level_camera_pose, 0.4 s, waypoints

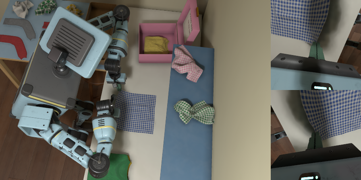R -134 1557 584, 18 98 8, 98 -16 -14, 2. L -109 1556 771, 14 96 -22, -97 18 15, 1. Base. Camera 2399, -1 90 44, 100 1 0
R466889396518598508598484486002 L473889443514596478403518515001 B500500500

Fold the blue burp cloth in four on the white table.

R460893397513599509598489487001 L466893444509597478402512515000
